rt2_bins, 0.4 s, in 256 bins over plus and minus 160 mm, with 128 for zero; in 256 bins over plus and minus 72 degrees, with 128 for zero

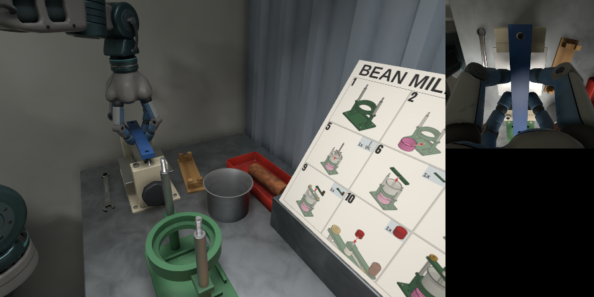R 490 107 150, 0 0 -100, 65 -76 0, 39, tips 0 -28 156, 29 0 157, 0 29 157, -28 0 157. Base. Camera 366 -527 431, 45 75 -48, 85 -52 -2

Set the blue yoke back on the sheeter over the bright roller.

0 128 128 121 128 128 128 217 128 128 128 128 128 128 128 128 128 128 128 128 128 128 128
